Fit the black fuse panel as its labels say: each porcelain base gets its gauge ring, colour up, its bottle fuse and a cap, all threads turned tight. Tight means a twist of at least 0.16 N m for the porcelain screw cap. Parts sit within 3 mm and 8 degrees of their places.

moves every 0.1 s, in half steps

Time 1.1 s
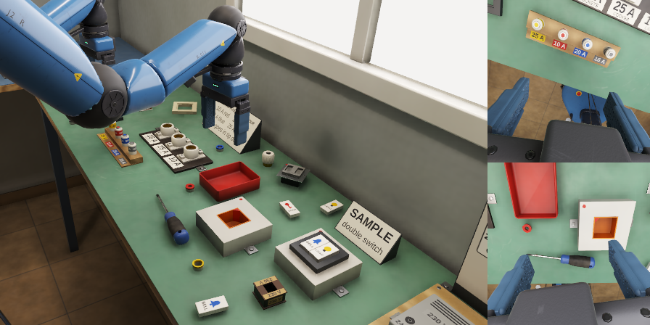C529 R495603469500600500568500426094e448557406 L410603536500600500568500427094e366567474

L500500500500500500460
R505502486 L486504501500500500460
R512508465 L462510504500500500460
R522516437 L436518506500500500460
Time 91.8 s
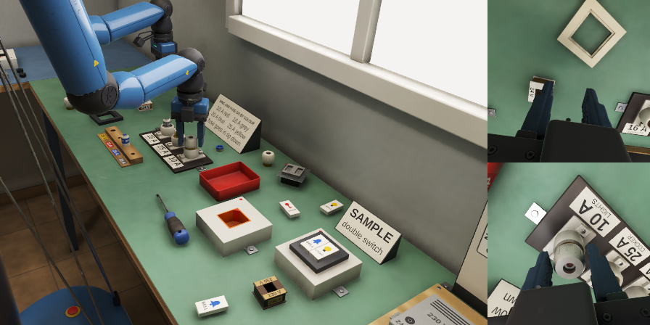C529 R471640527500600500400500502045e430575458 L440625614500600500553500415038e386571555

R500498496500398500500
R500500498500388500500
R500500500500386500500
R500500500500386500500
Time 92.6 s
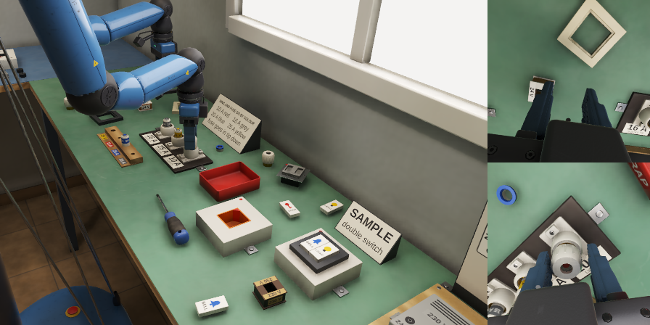C529 R471640526500600500512500401045e430575458 L440625614500600500553500415038e386571555

R500500500500386500500
R500500500500386500500
R500500500500386500500
R500498500500386498500
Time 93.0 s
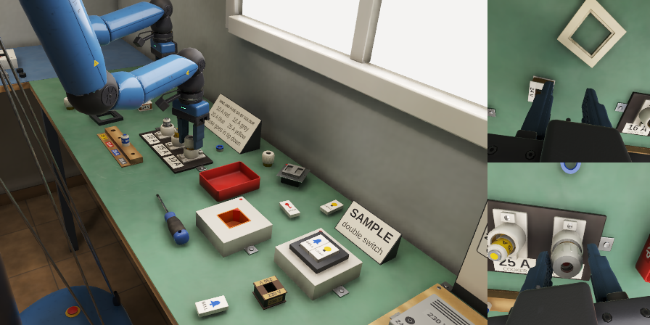C529 R471640527500600500578500437045e430575458 L440625614500600500553500415038e385571555

R500498500500388498460
R500500498500418500460
R500500498500464500460
R500500500500492500500
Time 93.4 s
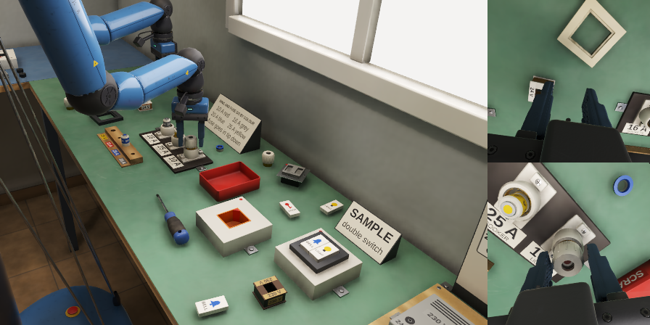C529 R471640526500600500600500502040e430575458 L440625614500600500553500415038e386571555

R500500500500498500460
R500498500500500500500
hold
hold
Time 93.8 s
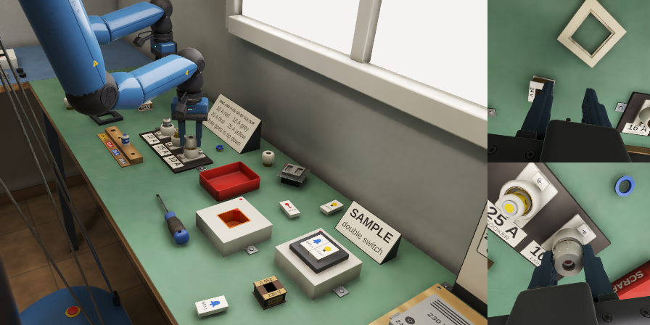C529 R471640526500600500600500503034e430575458 L440625614500600500553500415038e385571555

hold
R500500500500522500500
R500500500500546500500
R502500500500552500500
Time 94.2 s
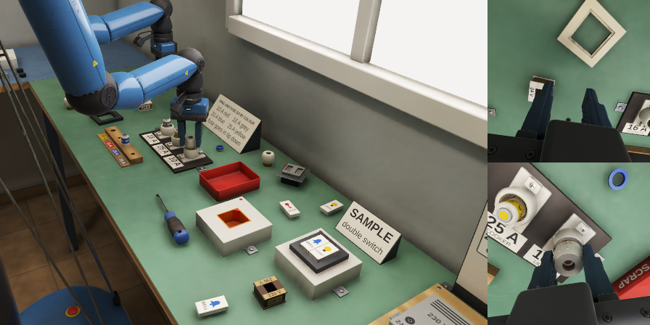C529 R471640526500600500599500485034e430575458 L440625614500600500553500415038e385571555

R502500500500552500500
R502500500500552500500
R504500500500552500500
R504500500500552500500
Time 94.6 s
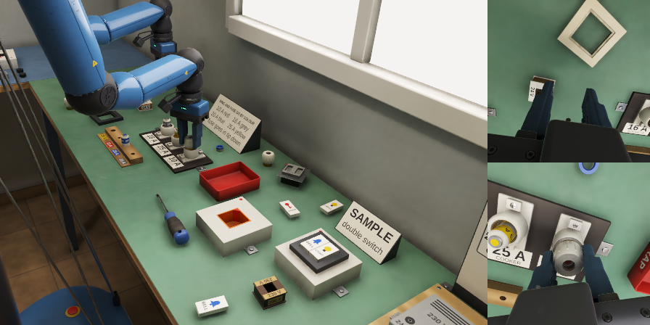C529 R470640526500600500586500448034e430575458 L440625614500600500553500415038e385571555

R504500500500552500500
R504500500500552500500
R506500498500554500500
R506500498500554500500
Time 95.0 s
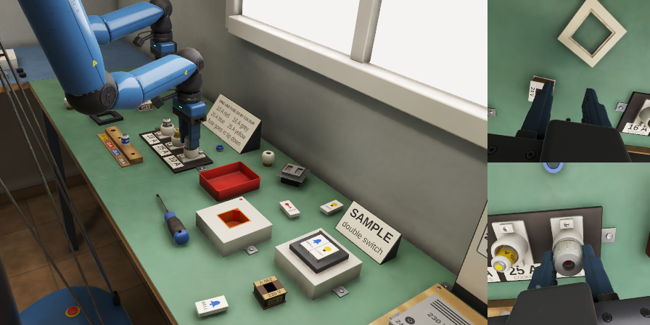C529 R470640527500600500558500419034e430575458 L440625614500600500553500415038e385571555

R506500498500552500500
R506500498500552500500
R506500496500552500500
R508500496500552500500
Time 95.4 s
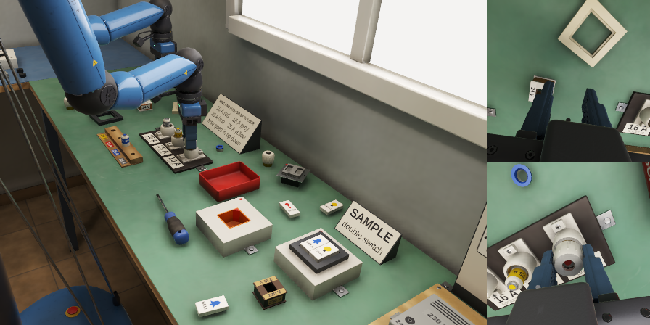C529 R470640527500600500522500402034e430575458 L440625614500600500553500415038e385571555

R508500496500554500500
R508500495500554500500
R508500495500552500500
R508500495500552498500
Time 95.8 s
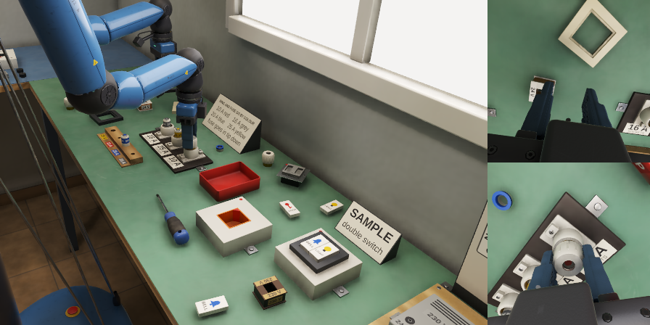C529 R470640527499600500482500402034e430575458 L439625614500600500553500415038e385571555

R508500493498554498500
R508500493498554498500
R506500492498552498500
R507498490498552498500
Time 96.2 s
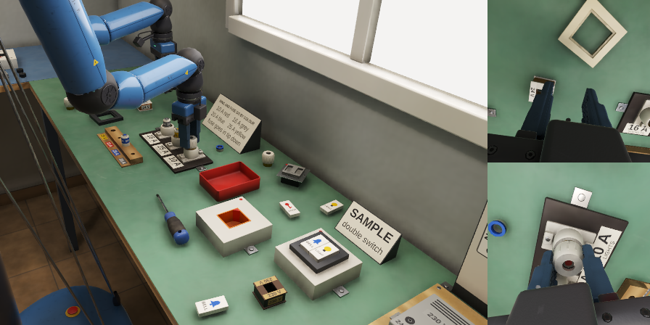C529 R470640528499600501445500417034e430575458 L440625614500600500553500415038e385571555

R507498490498552500500
R507498490498554500500
R507498488498550498500
R505498488498530500500
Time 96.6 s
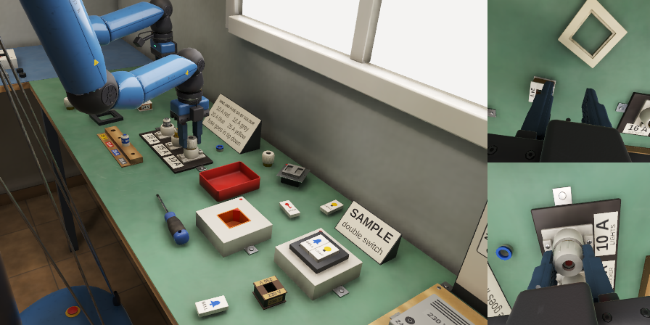C529 R470640528499600501417500444034e430575458 L440625614500600500553500415038e385571555

hold
R505498488
hold
R505498488498504498500
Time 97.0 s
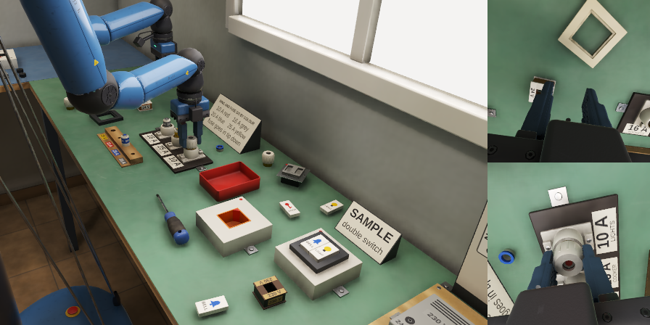C529 R470640528499600501415500448034e430575458 L440625614500600500553500415038e385571555

R505498488498522500500
R505498488498540500500
R505498488498548500500
R503498488498550500500
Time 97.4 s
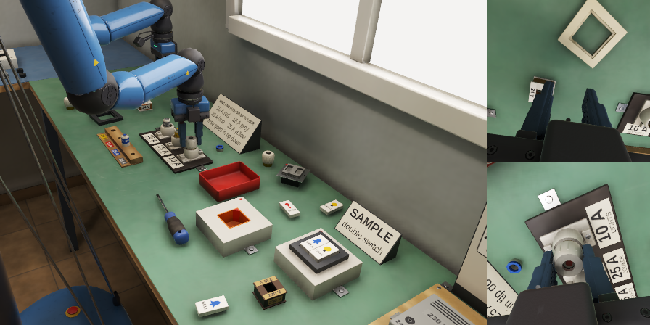C529 R471640528499600501404500471034e430575458 L440625614500600500553500415038e386571555

R503498486496550500500
R503498486496550500500
R501498486498550500500
R501498486498548500500
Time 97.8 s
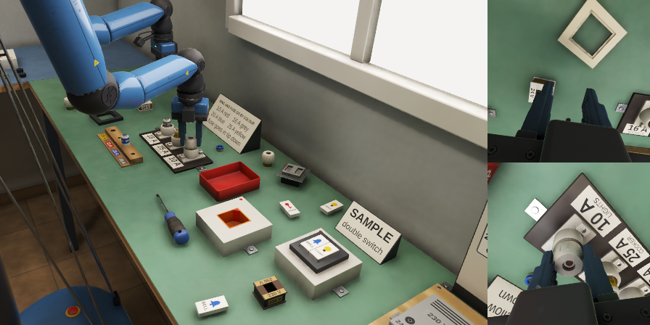C529 R471640528500600502400500509034e430575458 L440625614500600500553500415038e386571555

R501498486496530500500
hold
hold
R500498496500500500500
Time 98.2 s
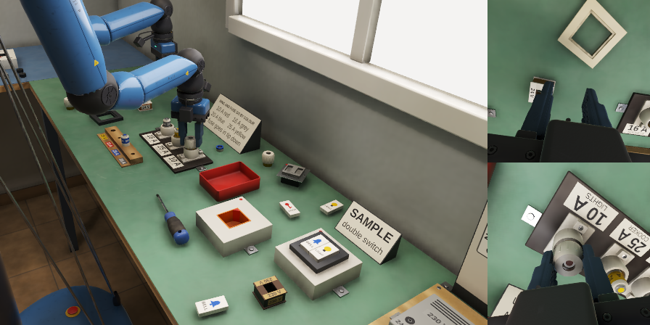C529 R471640528500600502403500522034e430575458 L440625614500600500553500415038e386571555

hold
hold
hold
R500500500
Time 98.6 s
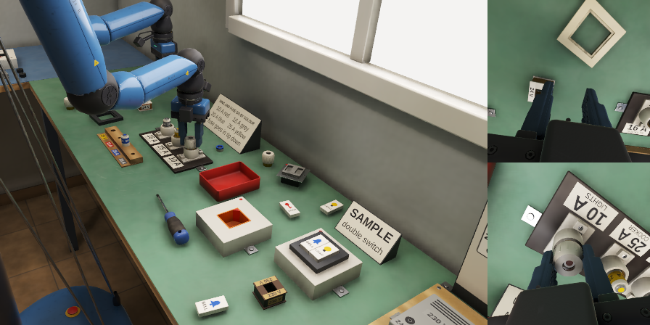C529 R471640528500600502403500523034e430575458 L440625614500600500553500415038e386571555

hold
hold
hold
R500500500500500500511
hold
